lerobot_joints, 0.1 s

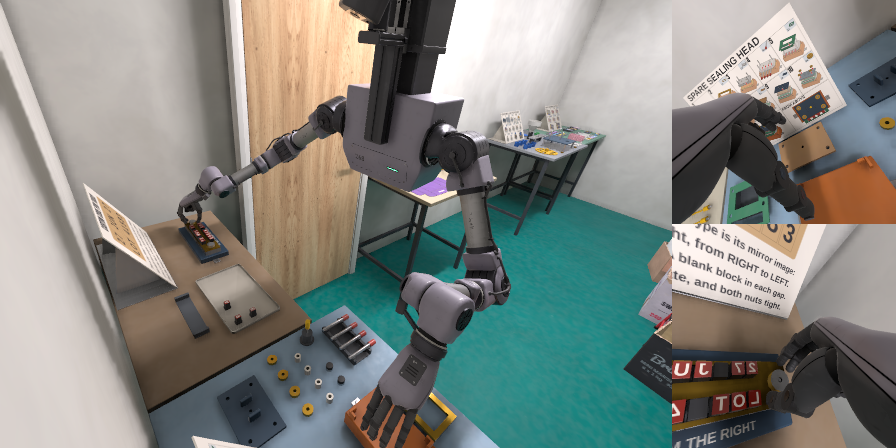R joints -16 55 75 31 -36 47, 365 -709 61, 0 0 -100, 75 -67 0, 36, tips 16 22 125, 23 72 125, 5 72 126, -11 40 66, -27 38 59. L joints 3 30 117 25 -80 13, 487 386 198, 0 0 -100, -100 0 0, 96, tips 15 12 123, 26 -105 124, 5 -106 125, -16 -106 122, -40 -102 103. Torso joints 594. Base. Camera 838 516 795, -65 -56 -51, -69 72 8
{"right_j1.pos": -15.7, "right_j2.pos": 55.0, "right_j3.pos": 74.9, "right_j4.pos": 30.7, "right_j5.pos": -36.3, "right_j6.pos": 47.2, "right_grip.pos": 37, "right_thumb_x.pos": 15.5, "right_thumb_y.pos": 21.7, "right_thumb_z.pos": 124.7, "right_index_x.pos": 22.8, "right_index_y.pos": 72.3, "right_index_z.pos": 125.4, "right_middle_x.pos": 5.0, "right_middle_y.pos": 72.4, "right_middle_z.pos": 125.7, "right_ring_x.pos": -11.3, "right_ring_y.pos": 40.3, "right_ring_z.pos": 65.6, "right_little_x.pos": -27.2, "right_little_y.pos": 38.1, "right_little_z.pos": 59.0, "left_j1.pos": 3.3, "left_j2.pos": 30.3, "left_j3.pos": 116.7, "left_j4.pos": 25.2, "left_j5.pos": -80.0, "left_j6.pos": 13.3, "left_grip.pos": 100, "left_thumb_x.pos": 15.0, "left_thumb_y.pos": 12.0, "left_thumb_z.pos": 123.1, "left_index_x.pos": 25.9, "left_index_y.pos": -105.4, "left_index_z.pos": 124.4, "left_middle_x.pos": 5.0, "left_middle_y.pos": -106.2, "left_middle_z.pos": 125.3, "left_ring_x.pos": -16.1, "left_ring_y.pos": -106.3, "left_ring_z.pos": 121.7, "left_little_x.pos": -39.7, "left_little_y.pos": -102.0, "left_little_z.pos": 103.2, "t1.pos": 594.2, "forward.pos": 0.0, "left.pos": 0.0, "turn_left.pos": 0.0}

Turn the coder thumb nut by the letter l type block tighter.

{"right_j1.pos": -15.2, "right_j2.pos": 54.7, "right_j3.pos": 74.5, "right_j4.pos": 30.6, "right_j5.pos": -36.3, "right_j6.pos": 46.9, "right_grip.pos": 36, "right_thumb_x.pos": 15.0, "right_thumb_y.pos": 22.8, "right_thumb_z.pos": 124.8, "right_index_x.pos": 23.0, "right_index_y.pos": 71.8, "right_index_z.pos": 125.3, "right_middle_x.pos": 5.0, "right_middle_y.pos": 72.3, "right_middle_z.pos": 125.7, "right_ring_x.pos": -11.5, "right_ring_y.pos": 40.4, "right_ring_z.pos": 65.0, "right_little_x.pos": -27.2, "right_little_y.pos": 38.1, "right_little_z.pos": 59.1, "left_j1.pos": 3.3, "left_j2.pos": 30.3, "left_j3.pos": 116.7, "left_j4.pos": 25.2, "left_j5.pos": -80.0, "left_j6.pos": 13.3, "left_grip.pos": 100, "left_thumb_x.pos": 15.0, "left_thumb_y.pos": 11.9, "left_thumb_z.pos": 123.1, "left_index_x.pos": 25.9, "left_index_y.pos": -105.4, "left_index_z.pos": 124.4, "left_middle_x.pos": 5.0, "left_middle_y.pos": -106.2, "left_middle_z.pos": 125.3, "left_ring_x.pos": -16.1, "left_ring_y.pos": -106.3, "left_ring_z.pos": 121.7, "left_little_x.pos": -39.7, "left_little_y.pos": -102.0, "left_little_z.pos": 103.2, "t1.pos": 594.2, "forward.pos": 0.0, "left.pos": -0.1, "turn_left.pos": 0.0}
